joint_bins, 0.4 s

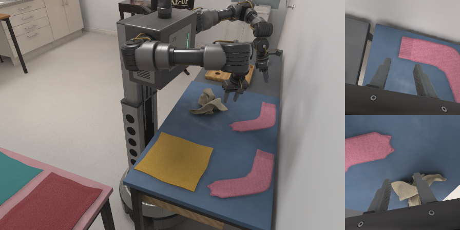R joints 99 -7 -103 100 -64 11 64, 388 85 989, -14 14 -98, -73 -69 0, 44. L joints 101 64 -110 120 -69 -20 -28, 500 418 990, 37 5 -93, 15 -99 0, 44. Torso joints 794. Base. Camera 637 -1005 1668, -38 71 -59, 88 48 2

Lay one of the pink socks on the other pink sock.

107 122 107 86 139 125 90 102 96 111 126 89 162 119 101 101 128 128 128 128
